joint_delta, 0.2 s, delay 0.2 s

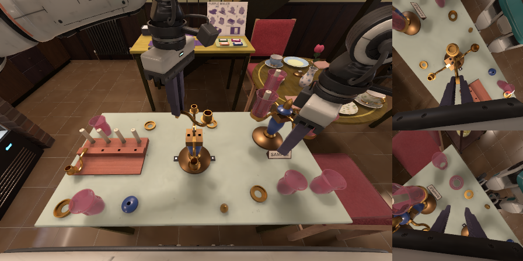R joints 101 62 -88 122 -79 98 -163, 370 -253 227, 0 0 -100, -71 71 0, 45. L joints 104 19 -85 88 -77 100 -44, 453 52 282, -1 0 -100, -91 42 1, 13. Torso joints 346. Base. Head 0 50. Camera 147 0 551, 64 0 -77, 0 -100 0

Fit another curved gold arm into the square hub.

R500501500500500499499500 L488403476442486462687487 B500500500
